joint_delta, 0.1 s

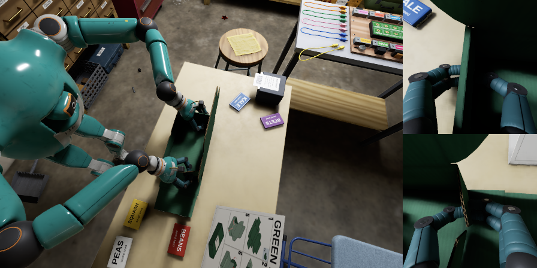R joints 114 59 -98 103 -132 51 -3, 655 -120 29, 65 12 -75, 10 -99 -7, 0, tips 0 -10 128, 12 4 130, -12 7 133. L joints 96 53 -71 97 -135 70 -14, 663 120 18, 62 -1 -78, 2 -100 3, 12, tips 0 13 128, 12 -16 131, -12 -17 132. Torso joints 385. Base. Camera 724 -275 769, -8 41 -91, 98 19 0

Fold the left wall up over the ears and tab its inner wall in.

R497497499489505499501500t500519486i500484488m500481485 L479530516513529430462488t500487490i500521487m500523486 B500500500
